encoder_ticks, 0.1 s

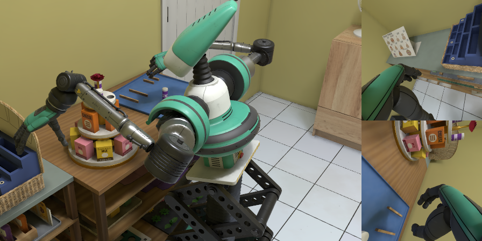R joints 92 107 -76 126 110 -38 -77, 485 -360 943, 66 -19 -73, 28 96 0, 42, tips 15 19 124, 24 75 125, 7 75 125, -10 40 66, -21 39 60. L joints 73 123 -31 120 95 -82 44, 359 490 1088, -1 0 -100, -81 -59 1, 96, tips 15 12 123, 21 -106 124, 4 -106 125, -13 -107 122, -28 -104 102. Torso joints 164. Base. Camera -412 1175 1753, 38 -77 -52, -89 -45 2
3097,3264,1178,3484,3302,1618,1175,42,15,19,124,24,75,125,7,75,125,-10,40,66,-21,39,60,2880,3446,1691,3418,3132,1111,2552,96,15,12,123,21,-106,124,4,-106,125,-13,-107,122,-28,-104,102,164,0,0,2048

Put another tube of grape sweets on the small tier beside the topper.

3111,3304,1086,3435,3400,1646,991,41,15,19,124,24,75,125,7,75,125,-10,40,65,-22,39,60,2879,3446,1690,3419,3131,1112,2553,96,15,12,123,21,-106,124,4,-106,125,-13,-107,122,-28,-104,102,165,0,0,2048
